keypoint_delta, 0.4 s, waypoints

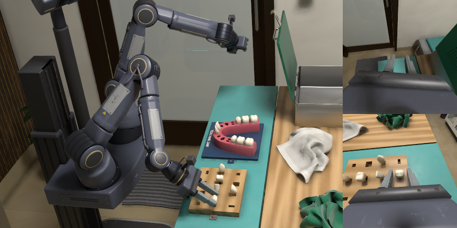R -4 1143 1303, 74 64 -19, -24 0 -97, 38. L 178 958 2030, 35 64 68, 89 0 -45, 27. Base. Camera 1195, -6 52 85, 99 12 0

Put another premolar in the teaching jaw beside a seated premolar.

R500495500496500484503500515 B500500500
